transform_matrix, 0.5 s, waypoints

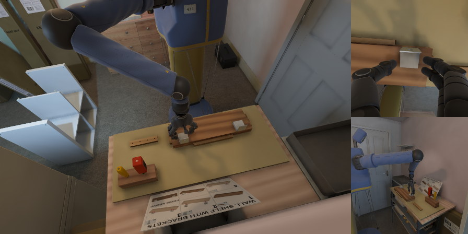R 688 -250 105, 0 1 -100, -2 -100 -1, 64, tips 0 -44 177, 15 43 178, -15 43 178. Camera 1126 -333 914, -57 7 -82, 23 97 -7
matrix: 1.000 -0.023 0.001 0.688 -0.023 -1.000 0.005 -0.250 0.001 -0.005 -1.000 0.105; gripper: 0.064; thumb: 0.000 -0.044 0.177; index: 0.015 0.043 0.178; middle: -0.015 0.043 0.178

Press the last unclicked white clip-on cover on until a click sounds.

matrix: 1.000 -0.028 -0.001 0.690 -0.028 -1.000 0.001 -0.251 -0.001 -0.001 -1.000 0.099; thumb: 0.000 -0.043 0.176; index: 0.015 0.042 0.177; middle: -0.015 0.042 0.177
